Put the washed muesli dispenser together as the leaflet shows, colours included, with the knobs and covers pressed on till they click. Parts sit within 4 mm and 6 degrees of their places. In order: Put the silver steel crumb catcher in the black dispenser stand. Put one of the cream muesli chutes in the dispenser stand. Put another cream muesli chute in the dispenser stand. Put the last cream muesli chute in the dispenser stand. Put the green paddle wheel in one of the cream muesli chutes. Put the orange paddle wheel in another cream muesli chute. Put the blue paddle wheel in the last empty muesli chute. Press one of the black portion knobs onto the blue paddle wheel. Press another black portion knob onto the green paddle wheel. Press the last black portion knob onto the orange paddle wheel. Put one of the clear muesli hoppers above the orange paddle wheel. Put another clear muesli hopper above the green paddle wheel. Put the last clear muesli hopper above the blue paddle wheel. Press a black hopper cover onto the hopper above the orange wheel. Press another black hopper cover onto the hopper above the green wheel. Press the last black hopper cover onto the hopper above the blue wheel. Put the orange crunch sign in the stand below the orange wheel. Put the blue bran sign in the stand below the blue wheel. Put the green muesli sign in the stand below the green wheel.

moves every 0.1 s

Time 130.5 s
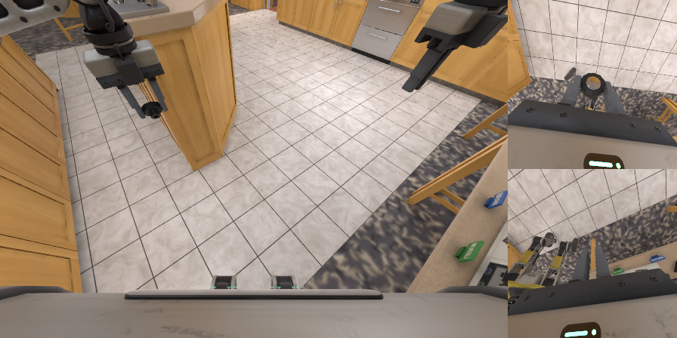C554 R584548336500600500590500544012e617506273 L442563335500600500585500553040e393518282 E500554

B513500490
B510500492
B507500495
hold
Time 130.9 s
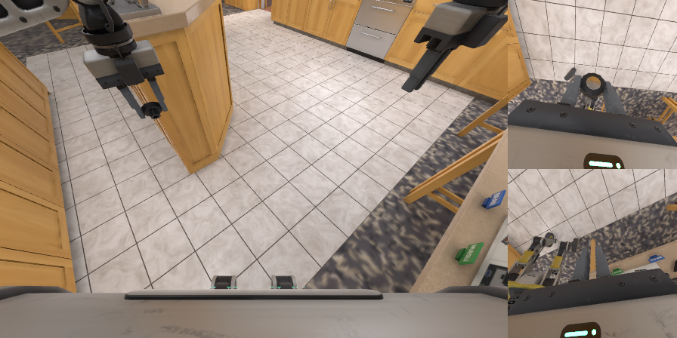C554 R584548336500600500590500544012e618506274 L442563335500600500585500553040e393518283 E500554

B507500492
R500499499 B518499479
B526499468
R502502503 B525499471
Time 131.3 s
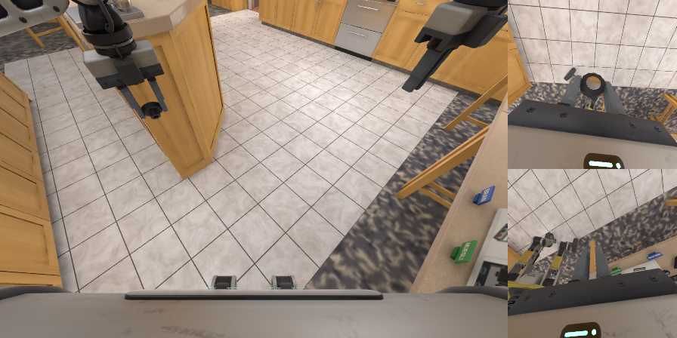C555 R584548336500600500590500544012e617506273 L442563335500600500585500553040e392518280 E500554

B513500485
R499498498
R498498498
hold
